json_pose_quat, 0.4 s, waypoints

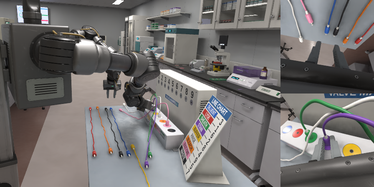R 686 64 94, 87 20 -45, 23 -97 0, 15. L 550 339 113, 16 42 -89, -94 35 0, 32. Base. Camera -116 -952 519, 55 79 -25, 83 -56 5
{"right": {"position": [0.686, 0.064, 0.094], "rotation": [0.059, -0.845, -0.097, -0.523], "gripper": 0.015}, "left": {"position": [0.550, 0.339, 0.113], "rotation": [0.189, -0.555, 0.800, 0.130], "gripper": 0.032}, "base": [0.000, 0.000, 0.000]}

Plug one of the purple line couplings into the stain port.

{"right": {"position": [0.687, 0.064, 0.088], "rotation": [0.059, -0.852, -0.102, -0.509], "gripper": 0.000}, "left": {"position": [0.554, 0.340, 0.111], "rotation": [0.187, -0.555, 0.800, 0.131]}}
